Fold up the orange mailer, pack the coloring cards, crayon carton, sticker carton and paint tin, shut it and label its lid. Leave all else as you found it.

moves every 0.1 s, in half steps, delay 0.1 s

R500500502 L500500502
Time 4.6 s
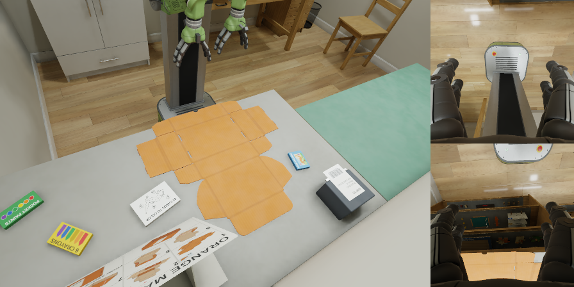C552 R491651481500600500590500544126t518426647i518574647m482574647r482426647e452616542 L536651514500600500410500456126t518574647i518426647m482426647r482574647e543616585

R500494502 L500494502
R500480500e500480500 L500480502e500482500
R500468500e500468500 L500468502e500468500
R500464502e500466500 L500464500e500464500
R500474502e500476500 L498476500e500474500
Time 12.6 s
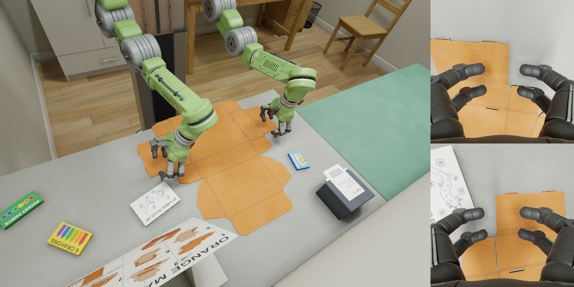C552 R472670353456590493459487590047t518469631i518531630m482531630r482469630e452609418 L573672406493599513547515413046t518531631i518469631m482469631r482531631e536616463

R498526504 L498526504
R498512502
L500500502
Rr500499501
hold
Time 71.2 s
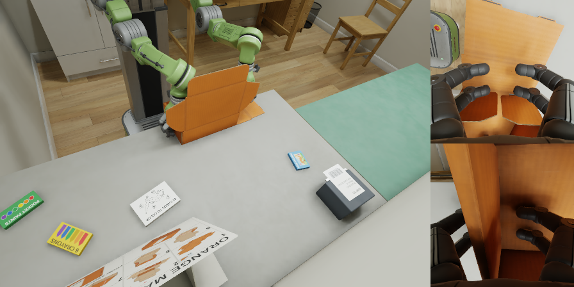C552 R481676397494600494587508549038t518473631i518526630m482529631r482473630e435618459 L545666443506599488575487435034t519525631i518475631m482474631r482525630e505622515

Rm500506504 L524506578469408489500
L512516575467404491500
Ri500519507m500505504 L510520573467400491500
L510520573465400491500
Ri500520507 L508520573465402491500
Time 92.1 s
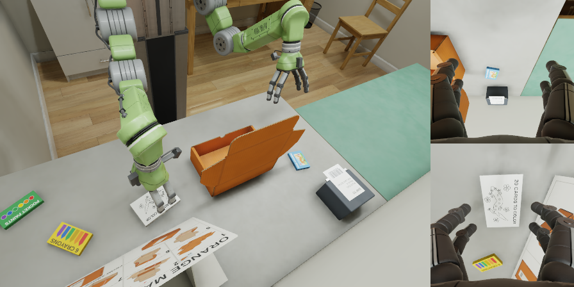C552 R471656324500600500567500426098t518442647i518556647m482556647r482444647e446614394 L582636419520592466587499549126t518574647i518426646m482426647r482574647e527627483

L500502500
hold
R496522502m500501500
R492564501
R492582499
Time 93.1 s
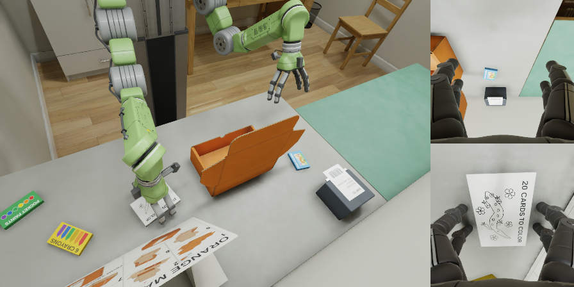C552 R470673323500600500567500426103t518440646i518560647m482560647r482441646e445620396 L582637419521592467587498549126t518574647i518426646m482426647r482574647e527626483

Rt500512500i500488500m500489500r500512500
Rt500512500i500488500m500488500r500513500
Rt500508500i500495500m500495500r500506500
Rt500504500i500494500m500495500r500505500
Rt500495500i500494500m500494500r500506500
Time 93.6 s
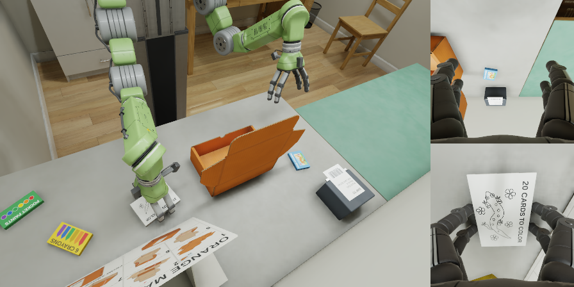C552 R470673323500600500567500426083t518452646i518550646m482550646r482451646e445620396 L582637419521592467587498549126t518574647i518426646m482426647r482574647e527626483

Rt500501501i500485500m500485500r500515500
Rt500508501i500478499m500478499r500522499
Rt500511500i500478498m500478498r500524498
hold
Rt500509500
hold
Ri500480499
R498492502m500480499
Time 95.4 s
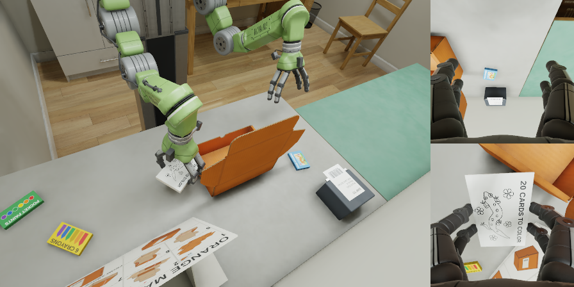C552 R493650344500600499590500456080t518450647i518546647m482547647r482451646e454614406 L582637419521592467587498549126t518574647i518426646m482426647r482574647e527626483

R593482568504444500500
R599488560504436500500
R604494551502428500500
R607498539500420498500
R610496527500416496500
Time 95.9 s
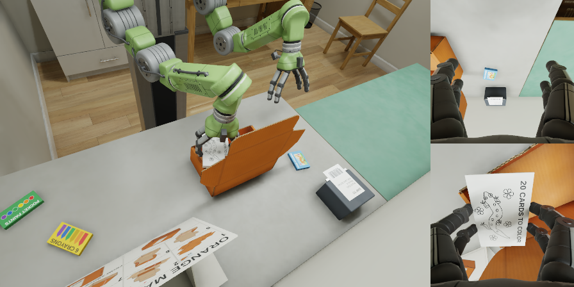C552 R521648359499600500598501519080t518450647i518546647m482547647r482451646e468609410 L582637419521592467587498549126t518574647i518426646m482426647r482574647e527626483

R587518517498434496500
R540560507498468498500
R506588502
R494594500
R492580499
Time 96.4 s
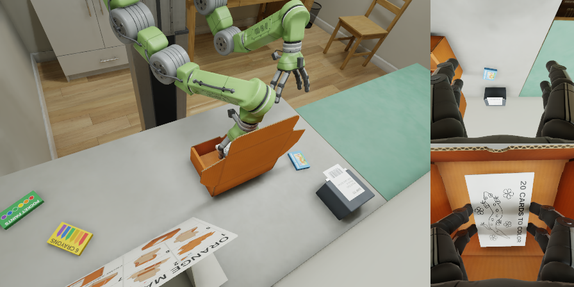C552 R533665362498600500588501548080t518450647i518546647m482547647r482451646e474612410 L582637419521592467587498549126t518574647i518426646m482426647r482574647e527626483

R494552500
R496526500t500505500i500490500m500490500r500512500
Rt500499500i500500501m500500501r500500501
Ri500501500m500501500r500499500
R498502500t500499500i500502500m500502500r500499500
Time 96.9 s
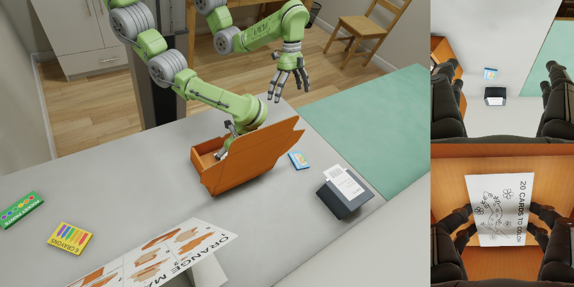C552 R532672361500600500588500548083t518449647i518547647m482548647r482449647e473615410 L582637419520592467587498549126t518574647i518426646m482426647r482574647e527626483

Rt500498500i500502500m500502500r500499500
Rt500497500i500503500m500503500r500498500
Rt500494500i500509500m500509500r500494500e498474502
Rt500496500i500511500m500510500r500495500e498474502
Rt500499499i500511499m500509499r500497500
Rm500504499
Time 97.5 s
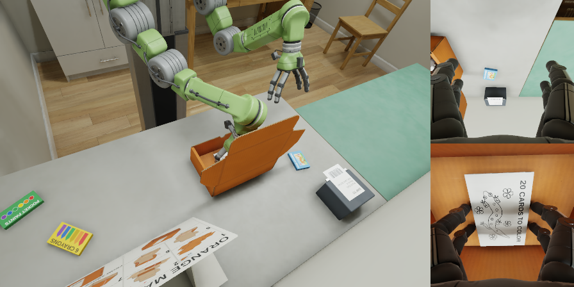C552 R533672361500600500588500548096t518443647i518555647m482557647r482444647e473615410 L582637419520592467587498549126t518574647i518426646m482426647r482574647e527626483

Ri500505499m500499500e498474502
Ri500502500e498472502
Ri500497500m500497500
R496498502m500497500
R496496502i500496500m500496500
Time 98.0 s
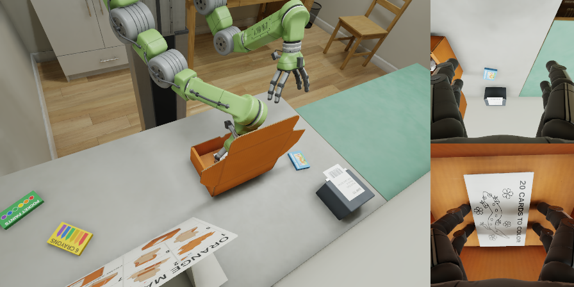C552 R533672361500600500588500547098t518444646i518558646m482557646r482444647e473615411 L583637419520592467587498549126t518574647i518426646m482426647r482574647e527626483

hold
R498494500m500499500
Rm500501500
hold
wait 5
R496460502
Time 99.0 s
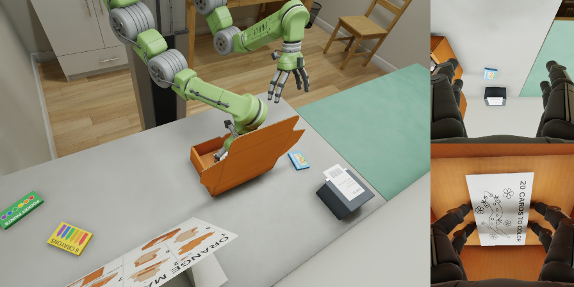C552 R532672361500600500588501547096t518444646i518557646m482556646r482444647e473615410 L582637419520592467587498549126t518574647i518426646m482426647r482574647e527626483

R496420502
R498396502
R490390497500502500500t500497500i500502500m500503500r500498500
R448420476502512500500t500492500i500508500m500508500r500492500
R399460454502522500500t500491500m500509500r500492500
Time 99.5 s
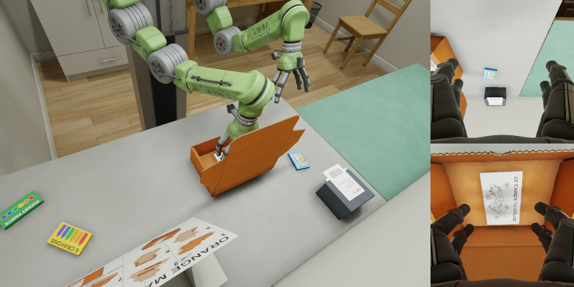C552 R531649360501600499589500546099t518443646i518557646m482557646r482443647e472608408 L583637419520592467587498549126t518574647i518426646m482426647r482574647e527626483

R377476440502528500500r500494500
R375478435502528502500
R377478436502530502500
R379478436500532502500
R381478434500532502500
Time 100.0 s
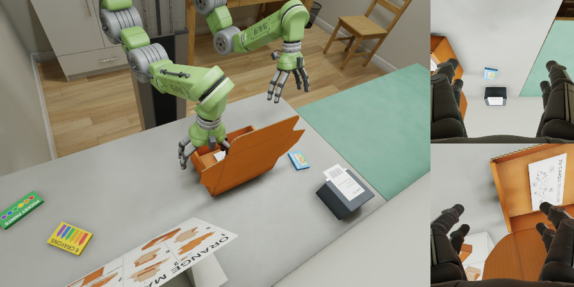C552 R498642343501600500598499521113t518435646i518564646m482565646r482435647e456607403 L582637419520592467587498549126t518574647i518426646m482426647r482574647e527626483

R383476430500532502500
R386476426500534502500
R394480429500532502500
R433488458500520502500
R477494488
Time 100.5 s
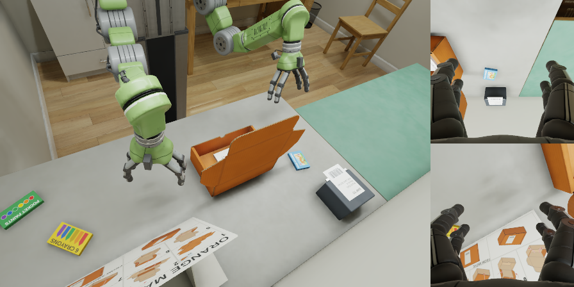C552 R469637324500600500600500492114t518435646i518564646m482565646r482435647e446601392 L582637419521592467587498549126t518574647i518426646m482426647r482574647e527626483

hold
hold
hold
hold
R500500502
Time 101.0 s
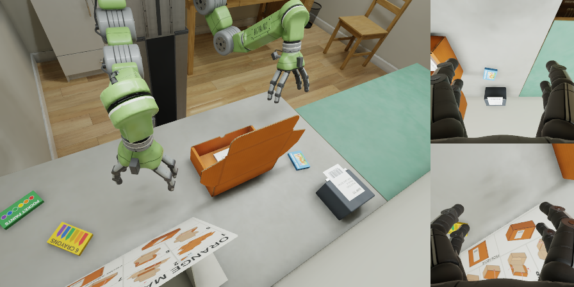C552 R468636324500600500600500490114t518435646i518564646m482565646r482435647e446601392 L582637419521592467587498549126t518574647i518426646m482426647r482574647e527626483

R502500502
hold
hold
hold
R498502504 L500502502
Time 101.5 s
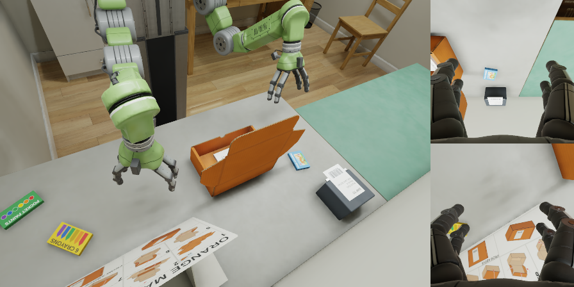C552 R469637324500600500600500491114t518435646i518564646m482565646r482435647e446601392 L582637419521592467587498549126t518574647i518426646m482426647r482574647e527626483

R498512502e500514498 L500512502e500514500
R498526502e500528498 L498526502e500530500
R500540502e500540498 L498540502e500542500
R500550502e500550498 L500550502e500548500
R500548502e500550498 L500548502e500548500
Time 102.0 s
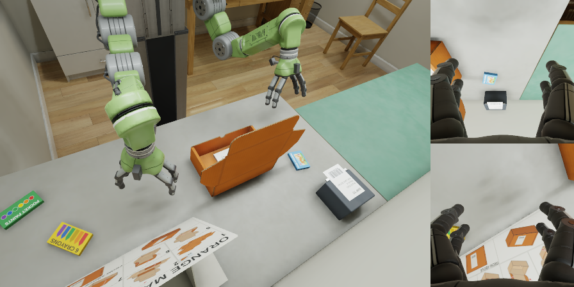C552 R468646324500600500600500491114t518435646i518564646m482565646r482435647e446610393 L582646419521592467587498549126t518574647i518426646m482426647r482574647e526635483

R500542502e500546498 L500544502e500546500
R498542502e500544498 L500542502e500544500
R498542502e500544498 L498542502e500544498
R498542502e500544498 L498544502e500546498
R500542502e500544498 L500542502e502546498
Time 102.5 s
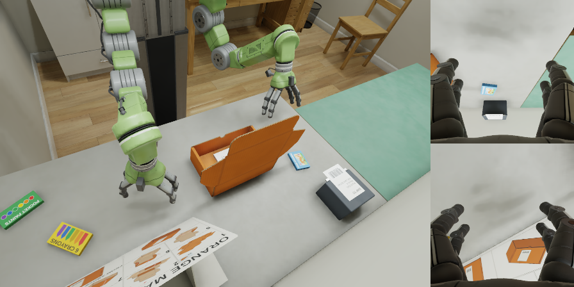C552 R468658324500600500600500491114t518435646i518564646m482565646r482435647e446623393 L582658419521592467587498549126t518574647i518426646m482426647r482574647e526648483

R500540502e500542498 L500540502e502542498
R500534504e500536498 L500534500e502538498
R500520504e502526498 L500522502e504528494
Re500512496
hold
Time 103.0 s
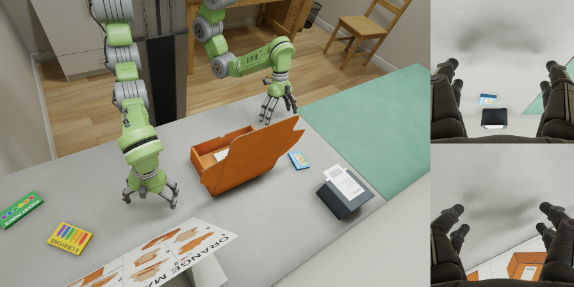C552 R469666324500600500600500491114t518435646i518564646m482565646r482435647e446631392 L582666419521592467587498549126t518574647i518426646m482426647r482574647e527656483

R498498502
L498500502
hold
R484498495500502500500 L503496488502512500500t500496500i500504500m500504500r500496500
R442488471500508500500 L514490453512548499500t500490500i500510500m500510500r500491500
R404480448500512500500 L522482424522580498500t500489500i500512500m500512500r500489500
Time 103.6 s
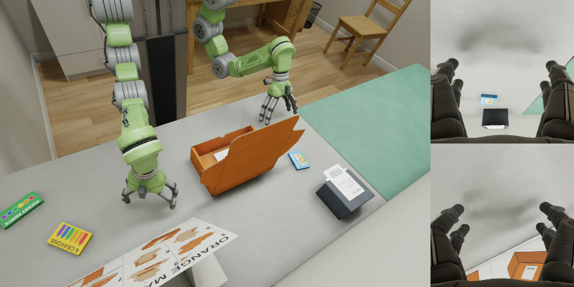C552 R466665322500600500599500489114t518435646i518564646m482565646r482435647e444630390 L583665417518593467591497541126t518572647i518429647m482429647r482571647e531652478

R387478436500514500500 L524478410520592500500t500490500i500511500m500511500r500489500
R385480438500514500500 L524478408516594501500t500493500i500510500m500510500r500490500
R387478440498514500500 L525476412510596503500t500495500i500504500m500504500r500496500
R390476445498514500500 L525476416503594506500t500495499i500504500m500504500r500496500
R398476449498514500500 L525478420499586508500t500503500i500505500m500505500r500495500
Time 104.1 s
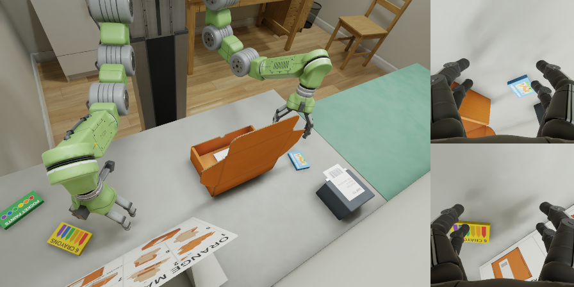C552 R435660305500600501597500476114t518435646i518564646m482565646r482435647e430621376 L589660392491598480589499455099t518558647i518443647m482443647r482557647e550628455

R406478452498512502500 L522480426495580508500t500504500i500501500m500500499r500500499
R438484469498508502500 L517482437491568507500t500498500m500500499r500499500
R479492490 L514486451491552507500t500492500i500508500m500508500r500492500
L515488459492544505500t500498499i500499500m500500501r500499500
L515490461490544505500t500499500i500499500m500498501r500501500
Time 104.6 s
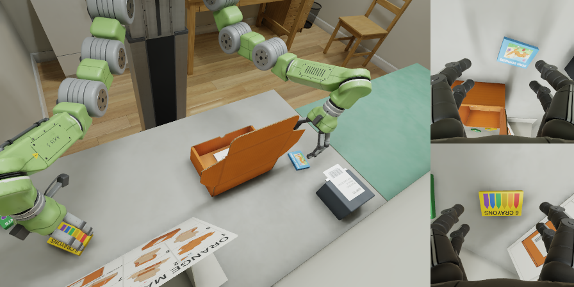C552 R418657296500600501595500469114t518435646i518564646m482565646r482435647e423614370 L594656374472595490544503410090t518554647i518449647m482449646r482551647e563607438

L510492471492532505500i500496500m500496500
L505494488496514502500
Lr500501500
hold
hold
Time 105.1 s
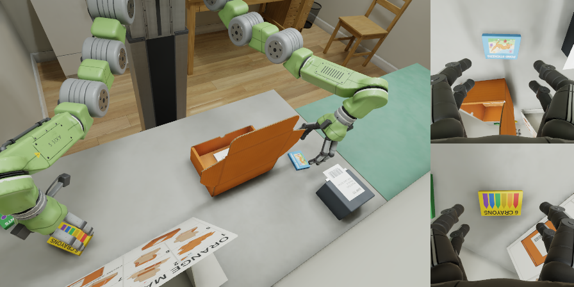C552 R419657296500600500595500469114t518435646i518564646m482565646r482435647e423615371 L595655369467594492525501403093t518555647i518446647m482446647r482554647e566599434

hold
hold
L498500506
Re503462510
Re503462510
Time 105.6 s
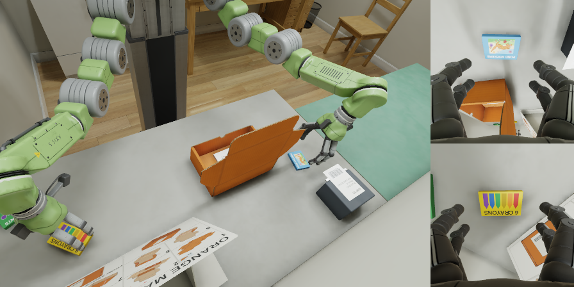C552 R419657296500600500595500469114t518435646i518564646m482565646r482435647e423615371 L595655369467594492526500403093t518555647i518446647m482445647r482554647e566600434

Re503462510
Re503462510
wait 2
R498540506500502500500
R494580505
R496578506498502500500
R498552504
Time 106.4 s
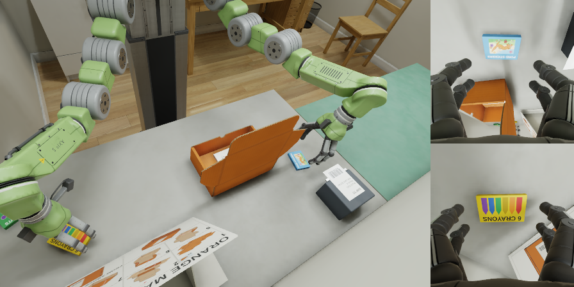C552 R418668296500600501595501468114t518435646i518564646m482565646r482435647e423622372 L595655369467594492526500403093t518555647i518446647m482445647r482554647e566600434

R500526504
L500498506
hold
Rt500505500i500496500m500497500r500502500
Rt500511500i500490500m500491500r500508500
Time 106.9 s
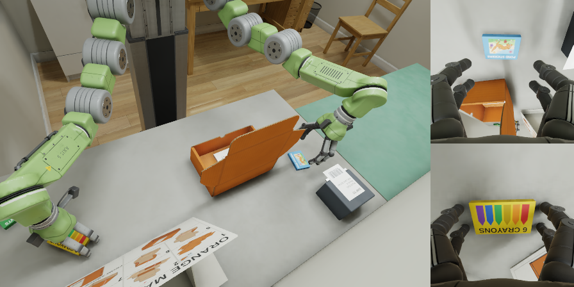C552 R418673296500600500595500467112t518436646i518563646m482565646r482436647e423624373 L596655369467594492526500403093t518555647i518446647m482445647r482554647e566600434

Rt500513500i500487500m500488500r500512500
Ri500494500m500489500r500511500
Rt500505500i500494500m500495500r500504499
Rt500493501i500497501r500501500
Rt500499501i500488501m500490501r500508501
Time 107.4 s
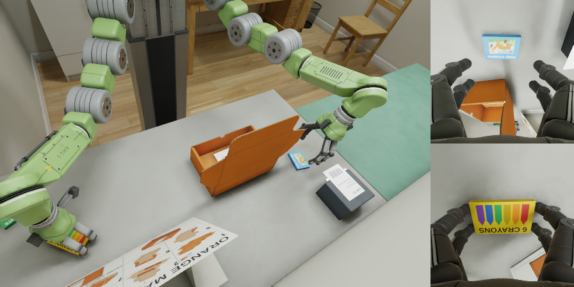C552 R418673296500600499595500467093t518445646i518554646m482555646r482445646e423624373 L596655369467594492526500403093t518555647i518446647m482445647r482554647e566600434

Rt500507502i500481501m500482501r500517501
Rt500513501i500475499m500477499r500524500
Rm500478499r500525500
Ri500478499
R500500504500500500500
hold
R500496504i500479499m500480499r500523499
R500484504
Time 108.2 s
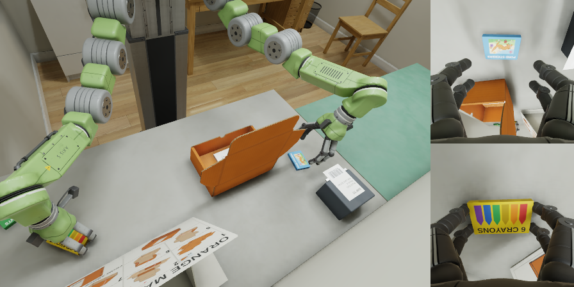C552 R418673296500600500595500467090t518445647i518551647m482551647r482445647e423623373 L596655369467594492526500403093t518555647i518446647m482445647r482554647e566600434

R500466502
R500442502t500509500i500481499m500481499r500522500
R509428509m500482499r500521500
R552444530500492500500m500482500
R596472554502484500500t500508501i500482500m500483500
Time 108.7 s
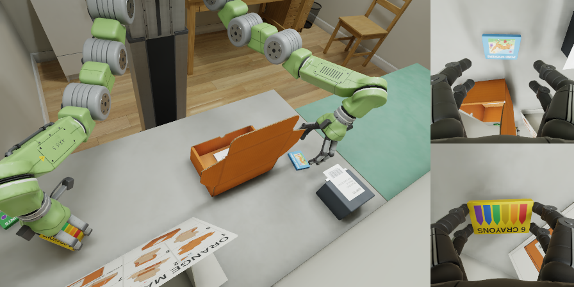C552 R420660297500600499595500468090t518445647i518550647m482551647r482445646e423619372 L595655369467594492526500403093t518555647i518446647m482445647r482554647e566600434

R617484568502480500500i500483500m500484500r500520501
R621484570502478500500
R617484570502478500500
R615482570502478500500t500509501i500482500m500483500r500522500
R615482570502476500500t500510501m500482500r500523500
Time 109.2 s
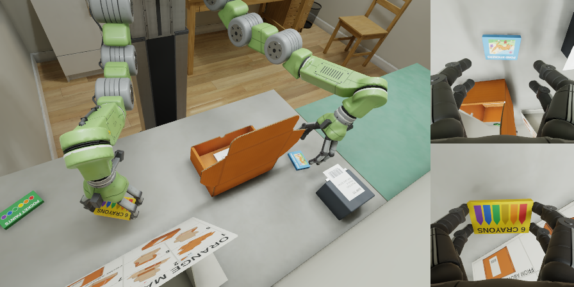C552 R454655316500600498599500489090t518444647i518550647m482551647r482445647e440622388 L596655369467594492526500403093t518555647i518446647m482445647r482554647e566600434

R617484570502476498500i500481500
R617484570504474498500i500480499m500481499r500524499 L498498504
R615484570504472500500t500511500
R615484570502474500500
R615486568500474498500
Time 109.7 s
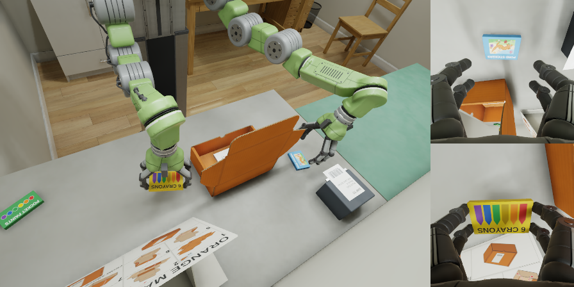C552 R486651335499600499599501513090t518445647i518550647m482551647r482445647e453617400 L596655369467594492526500403093t518555647i518446647m482445647r482554647e566600434

R615486568502472498500t500510501r500523500
R615486568502474498500
R615488564500474498500t500509501i500482499m500482500r500521500
R615490562500474498500
R615490562500476498500
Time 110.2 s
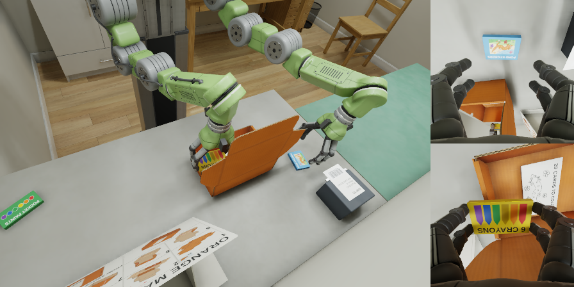C552 R518648353500600499593501538090t518444647i518550647m482551647r482445647e468613405 L596655369467594492526500403093t518555647i518446647m482445647r482554647e566600434

R608498557500478498500
R565534536
R519570514500496498500
R496584502
R492578497
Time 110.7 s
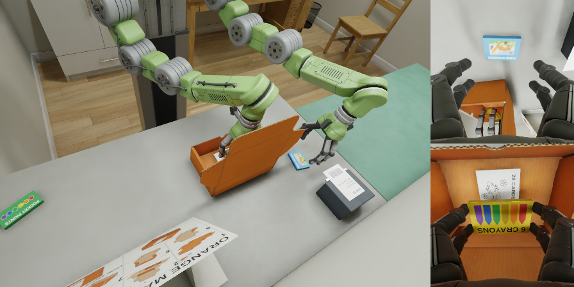C552 R534660361499600500588501547090t518444647i518550647m482551647r482445647e477623407 L596655369467594491526500403093t518555647i518446647m482445647r482554647e566600434

R494556500
R496534502t500507501i500486500m500486500r500516501
R496514502t500502500i500495500m500495500r500506500
Rt500499500i500501500m500501500r500499500
Rt500499500i500501500r500499500e494452503
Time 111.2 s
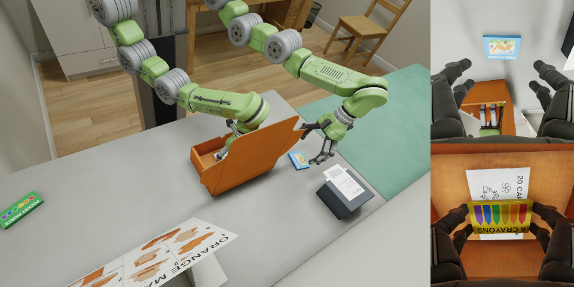C552 R533669360500600500588500547093t518443647i518552647m482552647r482443646e476630408 L596655369467594491526500403093t518555647i518446647m482445647r482554647e566600434

Rt500498500i500502500m500502500r500499500
Rt500498500i500502500m500502500r500498500
R498498502t500495500i500508500m500507500r500495500
Ri500508500m500508500r500494500
Rt500498499r500497500
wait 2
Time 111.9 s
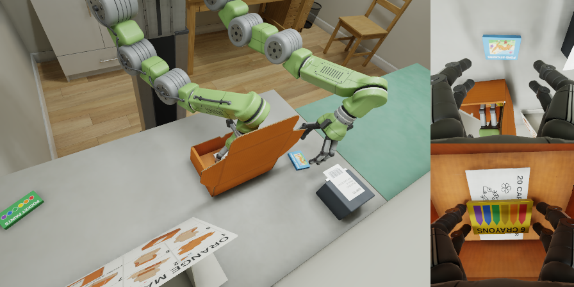C552 R534669360500600500588500547106t518438647i518561647m482561647r482438647e476630408 L596655369467594492526500403093t518555647i518446647m482445647r482554647e566600434

Ri500501500
hold
hold
R496496502
R496494502
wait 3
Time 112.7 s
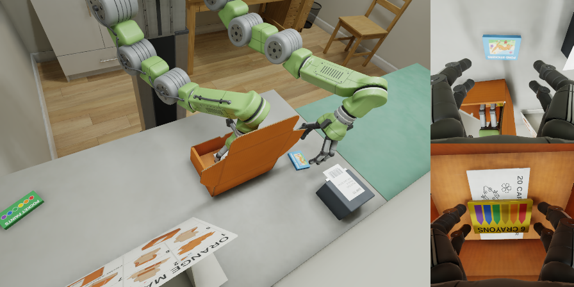C552 R533669360500600500588500547107t518438646i518561647m482561647r482438647e476629408 L596655369467594492526500403093t518555647i518446647m482445647r482554647e566600434

hold
hold
R494496500
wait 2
R496500502
Re494452503
hold
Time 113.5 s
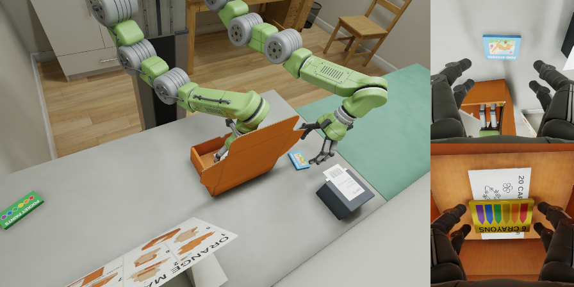C552 R533669360500600500588500547107t518438646i518561647m482561647r482438647e476629408 L596655369467594492526500403093t518555647i518446647m482445647r482554647e566600434

hold
R498466500 L482540501
R498432500 L472578500
R498408502 L476578500
R488404499 L488552501t500497500i500502500m500502500r500498500
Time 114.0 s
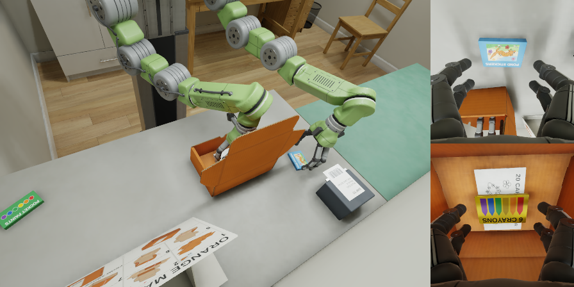C552 R533656360500600500588500547107t518438646i518561647m482561647r482438647e477621407 L592668369467594492526501403093t518555647i518446647m482445647r482554647e564609434

R449436484492500497500 L492526503t500492500i500508500m500508500r500492500
R408478468486500495500 Lt500488500i500511500m500511500r500489500
R385498464484500495500 L494500503i500512500m500512500r500489500
R383498464482500497500 Li500512500m500512500r500488500
R384496470480500496500 Lt500496500i500512500m500512500r500488500
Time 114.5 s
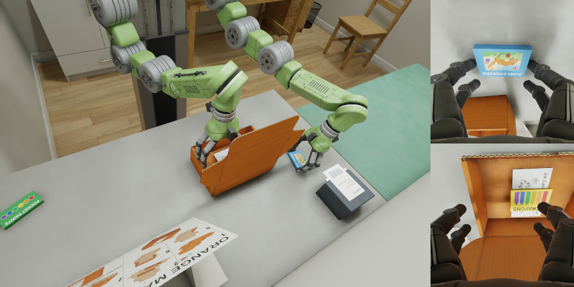C552 R511648352505599487588501547107t518438646i518561647m482561647r482438647e461622411 L592671369467594492526500403073t518544647i518455647m482459647r482542647e564611434

R384496476480502496500 Lt500508500i500499500m500512500r500488500
R381494480482502499500 Li500499500m500512500r500488500
R381494482484500499500e433510539 Lt500501500i500501500m500505500r500495500e500502498
R381494484486500499500e439512535 Lt500490499i500510499m500506498r500494498
R381492486488502499500e452526522 Lt500483498i500519498m500512496r500488496e500496502
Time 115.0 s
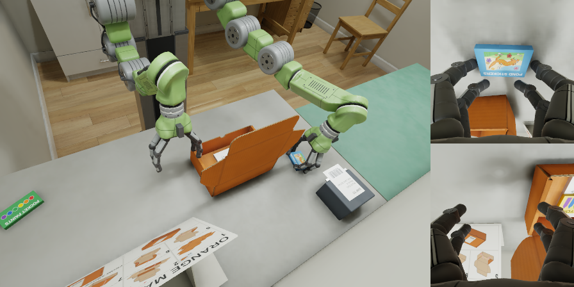C552 R479646346510595471588505547107t518438646i518561647m482561647r482438647e443630420 L592671369467594492526500403073t518546647i518457646m482472646r482528647e564612434

R381494486490502501500 Lt500482497i500524496m500517494r500483494
R391494485492500501500 Lt500484498m500513496r500487496
R432498492494500501500 Lt500483498i500526496m500510497r500490497
R476500498 Lm500504499r500496499
Lm500502500r500498500
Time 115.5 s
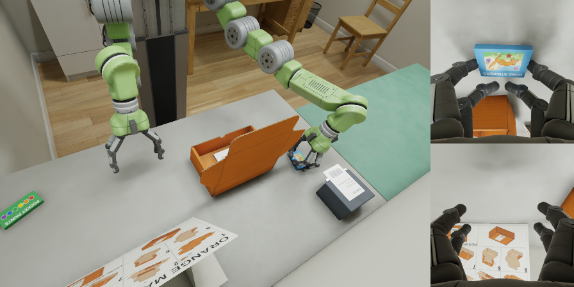C552 R457645343510593464588508546107t518438646i518561647m482561647r482438647e435634424 L591671369467594492526501403069t518543646i518458646m482490641r482510641e564610434

R500500502
L500498502
L500484502
L498466502
L498444502
